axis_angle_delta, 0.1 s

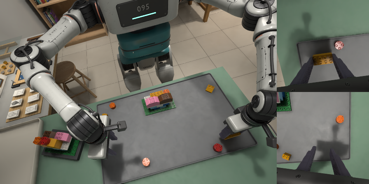R 559 -256 882, 0 0 -100, 98 -19 0, 47. L 616 219 835, 1 0 -100, 5 -100 0, 62. Base. Camera 718 -96 1470, -54 -1 -84, 21 97 -15

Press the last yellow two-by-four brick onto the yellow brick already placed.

right position: 0.0 0.0 0.0
left position: -3.6 -3.3 2.6; rotation: 0.02 0.82 -0.58 0.9; gripper: 5.3
base: 0.0 0.0 0.0
